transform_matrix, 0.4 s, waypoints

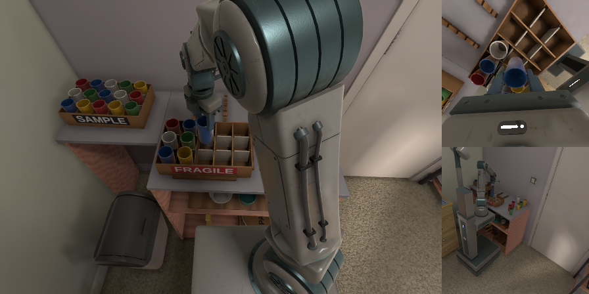R 457 202 175, 1 0 -100, -74 -68 0, 47. Base. Head 0 54. Camera -4 150 685, 58 0 -81, 0 -100 0
matrix: 0.677 -0.736 0.006 0.457 -0.736 -0.677 0.000 0.202 0.004 -0.004 -1.000 0.175; gripper: 0.047
base: 0.000 0.000 0.000
head: 0.000 0.950

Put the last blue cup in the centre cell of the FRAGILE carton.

matrix: 0.678 -0.736 0.005 0.457 -0.736 -0.678 0.000 0.202 0.004 -0.004 -1.000 0.125; gripper: 0.042
base: 0.000 0.000 -0.001
head: 0.005 0.949
